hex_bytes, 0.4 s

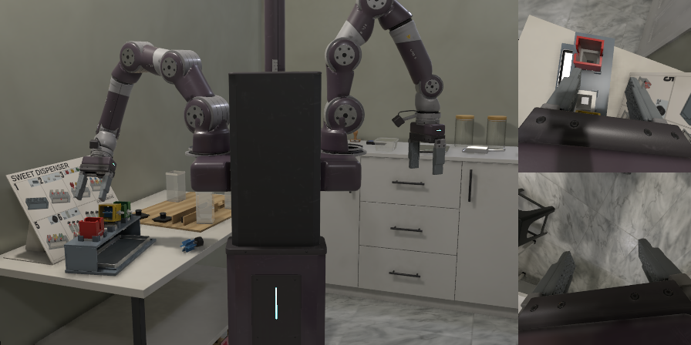R 460 293 1599, 0 100 0, -37 0 93, 94. L -509 391 1707, -13 80 -58, -98 -1 21, 66. Base. Camera 592, 0 19 98, 100 1 0

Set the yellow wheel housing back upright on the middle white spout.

7EC8158058038028000007EC7FC7EE7FF8047FF4B2B076C3800
